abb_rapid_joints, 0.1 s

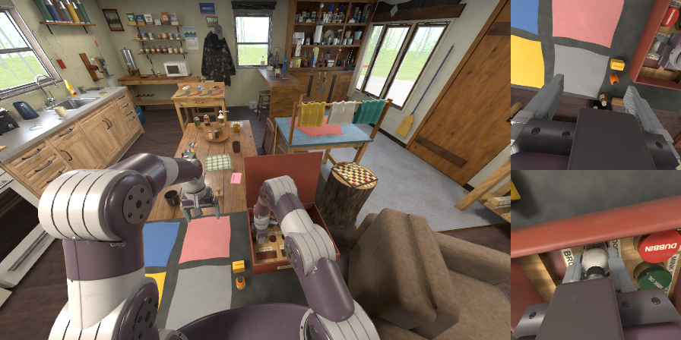R joints -12 64 4 92 -1 20 -77, 483 -99 61, 0 0 -100, 100 0 0, 37. L joints -9 17 5 105 0 53 9, 433 132 357, 0 0 -100, 0 -100 0, 94. Torso joints 807. Base. Camera 28 -11 894, 77 -10 -63, -13 -99 0
T_ROB_R: MoveAbsJ [-12.1,64.1,3.6,91.8,-0.5,20.3,-77.2], vmax, fine, tool0;
T_ROB_R: g_MoveTo 37.1;
T_ROB_L: MoveAbsJ [-8.7,17.1,4.7,105.2,0.0,53.0,8.7], vmax, fine, tool0;
T_ROB_L: g_MoveTo 94.0;
Set_torso [806.7];
Set_base [0.0,0.0,0.0];

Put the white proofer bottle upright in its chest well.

T_ROB_R: MoveAbsJ [-12.2,65.0,3.7,91.2,-0.5,19.9,-77.1], vmax, fine, tool0;
T_ROB_R: g_MoveTo 33.3;
Set_base [-0.2,0.1,0.0];
